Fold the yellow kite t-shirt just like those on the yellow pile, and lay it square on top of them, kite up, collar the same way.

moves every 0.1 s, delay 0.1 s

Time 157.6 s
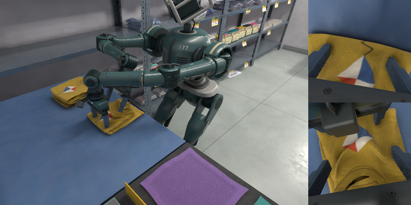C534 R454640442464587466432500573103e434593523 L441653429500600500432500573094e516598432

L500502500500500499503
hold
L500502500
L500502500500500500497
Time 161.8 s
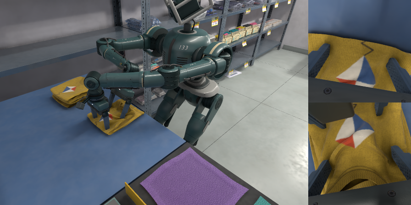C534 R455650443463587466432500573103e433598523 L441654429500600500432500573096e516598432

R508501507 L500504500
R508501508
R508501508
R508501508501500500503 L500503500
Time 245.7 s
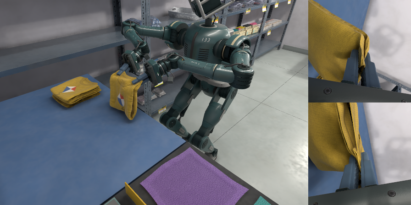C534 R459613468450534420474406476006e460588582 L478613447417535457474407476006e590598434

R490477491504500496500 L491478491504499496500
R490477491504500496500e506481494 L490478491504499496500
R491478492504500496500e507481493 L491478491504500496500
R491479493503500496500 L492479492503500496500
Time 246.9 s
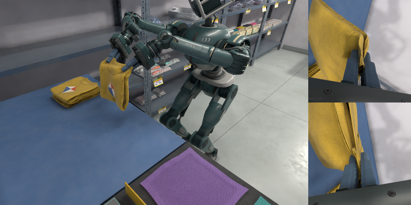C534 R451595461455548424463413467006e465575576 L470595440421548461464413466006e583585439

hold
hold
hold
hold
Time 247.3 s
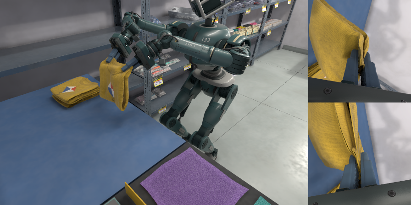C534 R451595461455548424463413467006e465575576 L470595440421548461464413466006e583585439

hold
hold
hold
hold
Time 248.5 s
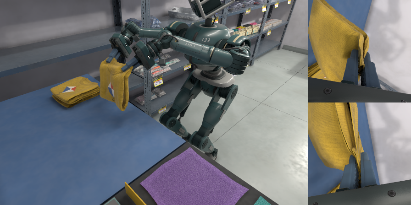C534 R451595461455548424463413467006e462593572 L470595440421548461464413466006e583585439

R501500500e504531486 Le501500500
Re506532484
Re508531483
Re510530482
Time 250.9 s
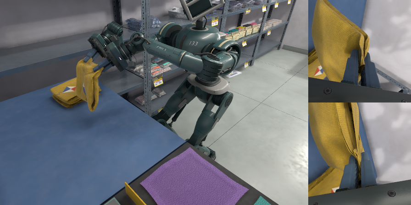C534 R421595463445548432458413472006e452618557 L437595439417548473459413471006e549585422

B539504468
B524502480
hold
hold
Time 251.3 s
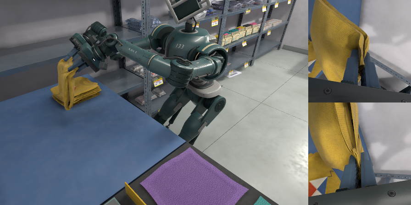C534 R400595466439548438456414476006e440618557 L413595441415549481456414475006e524585413

hold
hold
hold
hold
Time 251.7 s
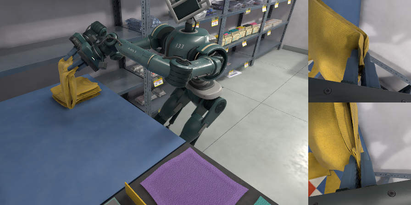C534 R401595467439548438456413477006e441618557 L414595442414548481457413475006e524585413

hold
hold
hold
hold
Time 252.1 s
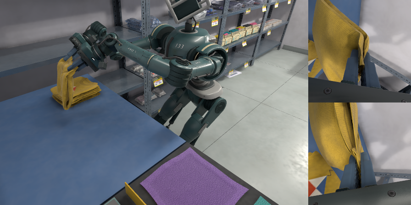C534 R400595467439548438456413477006e441618557 L414595442414548481456413475006e524585413

hold
hold
hold
hold
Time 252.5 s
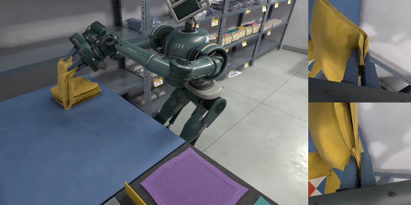C534 R400595467439548438456413477006e440618557 L414595442414548481456413475006e524585413

hold
hold
hold
hold
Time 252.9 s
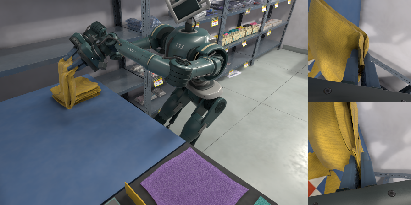C534 R400595467439548438456413477006e440618557 L414595442414548481456413476006e524585413

hold
hold
hold
hold
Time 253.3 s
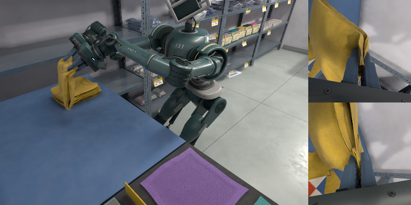C534 R400595467439548438456413477006e440618557 L414595442414548481456413476006e524585413

hold
hold
hold
hold
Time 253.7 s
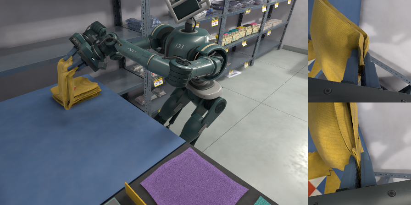C534 R400595467439548438456413477006e441618557 L414595442414548481456413476006e524585413

hold
hold
hold
hold
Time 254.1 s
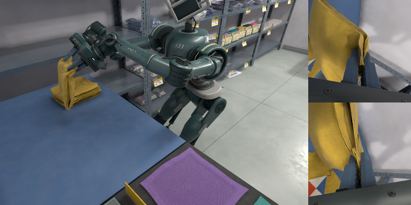C534 R400595467439548438456413477006e441618557 L414595442414548481456413476006e524585413

hold
hold
hold
hold
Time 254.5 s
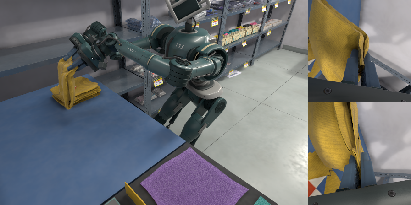C534 R400595467439548438456413477006e441618557 L414595442414548481456413476006e524585413

R499500501 L499500501
R498500501
R497500502500499500500 L498500502500499500500
R496500502 L497500503
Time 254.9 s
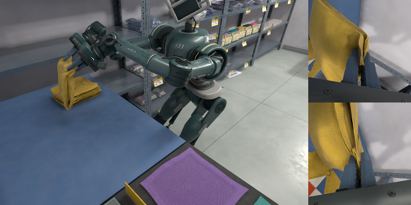C534 R400595467439548438456413477006e440618557 L413595442414548481456413476006e523585413

R495500503500499500500 L496500504500499500500
R494500504500498500500 L496500504500498500500
R494500505500498500500 L496500505
R492500505500498500500 L495499506499498500500
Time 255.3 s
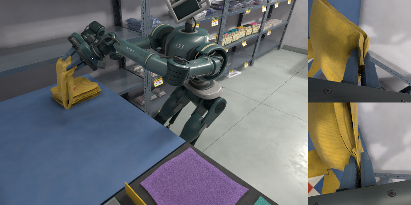C534 R398595468440548436457413476006e440618558 L412595443415548480457413474006e521584415

R492499505500498500500 L494499506499497500500
R491499506500497500500 L493500508500497500500
R490500507500497501500 L492500508500497500500
R488500507500497501500 L492499509500497500500
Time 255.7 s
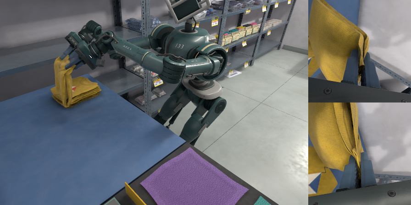C534 R395595470442548434458413474006e440618561 L409595446416548476458413474006e518584418

R488500507500497500500 L491499510500497500500
R488499508500496500500 L491499511500497501500
R488500508500496500500 L490500510499496501500
R487500508499497500500 L490500510499496500500
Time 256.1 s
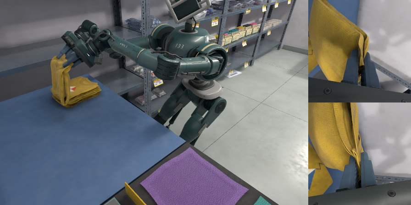C534 R390595473445548431460413472006e439618564 L406595450416548472460413472006e513583424

R488500508499497500500 L491500511500497500500
R488500508500496501500 L491500511500497500500
R487500508500496501500 L491500510500496501500
R487500509500496501500 L490500511499496501500
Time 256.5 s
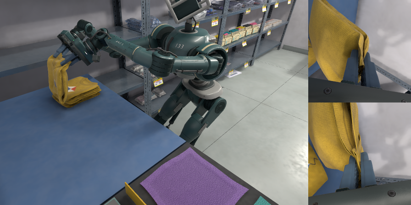C534 R385595477449547428462412470006e439618566 L402595454418547468461413470006e508583430

R487500509499496501500 L490500511499496501500
R487500508499496501500 L491500512499496501500
R487501508499496500500 L491500512500496501500
R488500508499496501500 L491500511500496501500
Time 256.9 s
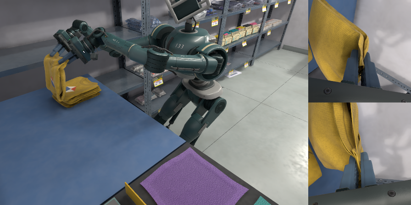C534 R379595480452545425465412469006e439617569 L397595459419546462465412469006e503582438

R488501509500497501500 L491501510499496500500
R490502507500497501500 L492501509499497500500e493497519
R491501506499497501500 L493501508499497501500
R493502505499497500500 L495502507
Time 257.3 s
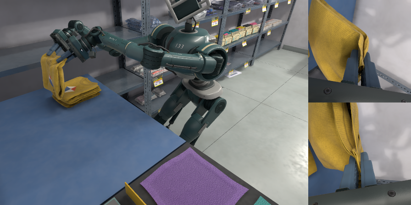C534 R374595483456544422467411468006e438617570 L394595463421545458467411468006e500582446

R494504505500498500500 L495504506500498501500
R495505504 L496505505
R496506504500499501500 L497505504499499500500
R497506503 L497506504499499500500
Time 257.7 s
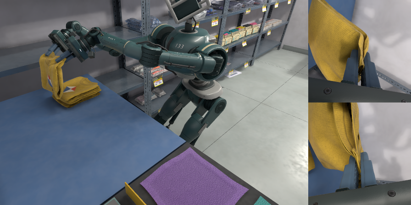C534 R371596485458544420469411467006e438617570 L391597466422543455469411467006e498583451

R497505502 L498505503
R497503502499499500500 L498504502500499501500
R498503501 L499503501
R499503501 L499503501
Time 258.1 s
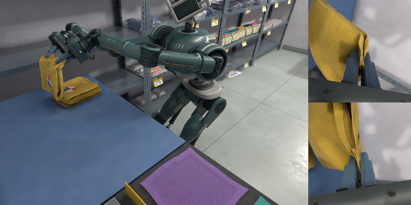C534 R370599486459543419470410468006e439618571 L390599467422543454470410468006e497584453

hold
R500500500
L500500501
hold
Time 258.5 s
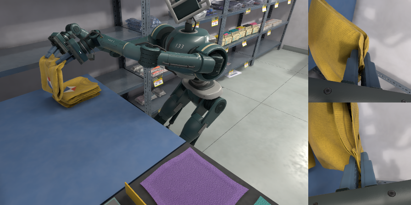C534 R370599487459543419470410468006e439619571 L390599467422542454470410468006e497584453

R500500500
hold
hold
hold
R501500501
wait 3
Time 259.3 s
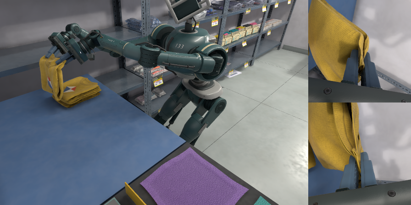C534 R370599487459543419470410468006e439619571 L390599467422542454470410468006e497584454

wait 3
R500501500 L500501500
R500501500500500501500
R501503501 L501502501
R502504502 L502503503499500500500
R502505503499500501500 L503505504499500501500
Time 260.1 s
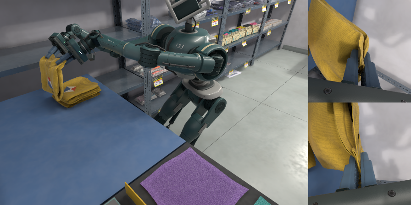C534 R370600487459542419471410468006e439619572 L390600468422542454470410468006e497585453

R503505504 L503506505499500501500
R504507505499500501500 L504507505
R505506506 L505507506499500501500
R506507507 L506506507
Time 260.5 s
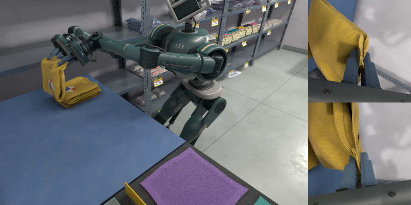C534 R371602488458541419472409469006e440623575 L392602469422541453471409469006e497586453

R507506507499499501500 L507506507
R507507507 L507506507499500501500
R506507507499500501500 L506507507
R506507507499500501500 L506507507
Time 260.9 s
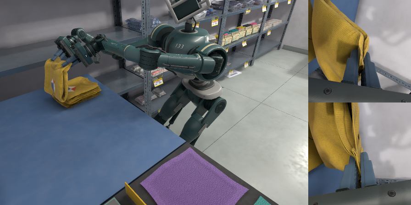C534 R374605492458539418473409470006e441627579 L394605472421539452472409471006e497587452

R506507507 L507507507499500501500
R507507507499500501500 L507507506
R507507506499500501500 L507508506499499501500
R506507507499500501500 L506507506e500500501
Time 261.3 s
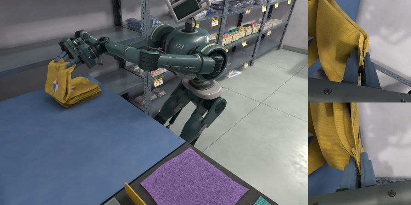C534 R377608494457538418474408471006e443630584 L397608475421537452474408472006e497588451

R506506506 L506507507499500501500e500499501
R505506505499500500500 L505505506
R505505505499500501500 L505505505499500501500
R504505504499500501500 L504504504
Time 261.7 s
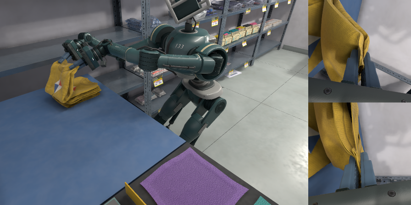C534 R379611497457536417475407472006e445633588 L399611478421536451475407473006e496588452

R503503503 L503504503
L502502502
R501501501 L501501501
hold
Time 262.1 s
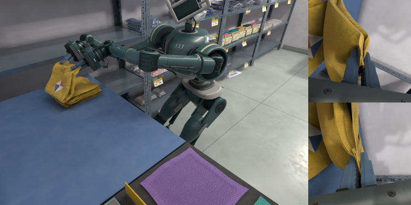C534 R380612498457535417476407473006e446635590 L401612479420535451475407473006e496588452

hold
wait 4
R501500501 L501500501
R501500502 L502500502
R502501504499500500500 L503500504499500501500
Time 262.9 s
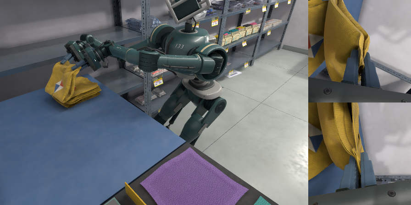C534 R381612499457535417476407473006e446635590 L401612479421535451475407473006e496589452

R504501505 L504500505
R506501507 L505501507
R506500508499500501500 L506501507
R506501508 L507502508499501501500
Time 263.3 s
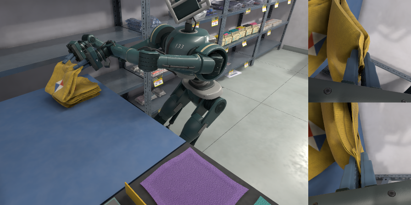C534 R383613501457534417476406474006e447636593 L403613482420534450476406474006e496588452

R506503508 L507502508
R506503507499499501500 L506503507499500501500
R506504507498500501500 L506504507499500501500
R506505507498500501500 L506506507498500501500
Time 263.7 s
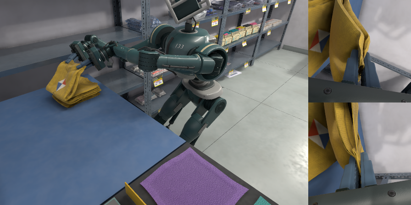C534 R385614504457532416477406476006e449638597 L405614485419532450477406476006e496589453

R506507506499500501500 L505507506498500502500
R504508506499500502500 L505508506
R504509505 L505509505499500501500
R504508503499500501500 L504508503499500501500
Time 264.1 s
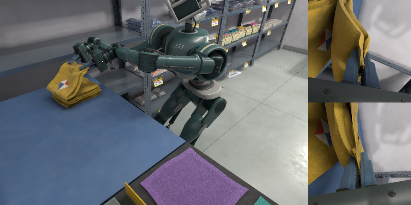C534 R387617507456530415479405477006e453640601 L408617488419530450479405478006e495590454

R503507502499500501500 L502507502499500501500
R501505502 L501505502
R500504502499500500500 L501503501
R500501501
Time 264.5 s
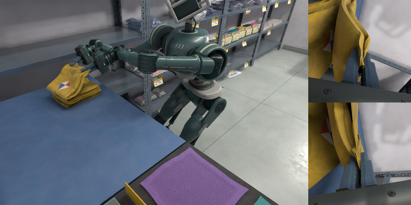C534 R388619508455528415480404478006e455642603 L409619489418528450480404479006e495592454

hold
L500500500
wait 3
R501501500 L500501501
L501501501499500501500
R501502501500500501500 L501502501
